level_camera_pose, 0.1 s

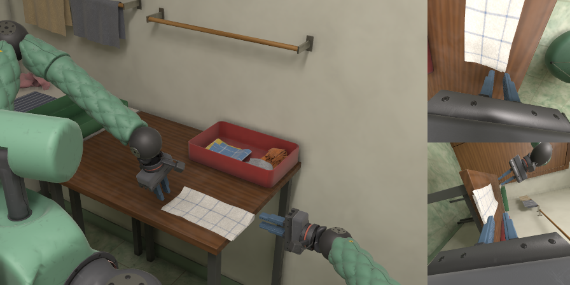R 154 843 1084, -82 8 56, -7 -100 5, 20. L -137 837 1206, 17 95 25, -53 31 -79, 20. Camera 903, 1 48 88, 100 -2 0
R539711521418508556493400505020 L466709551517595525447531421020

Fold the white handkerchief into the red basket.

R538711521
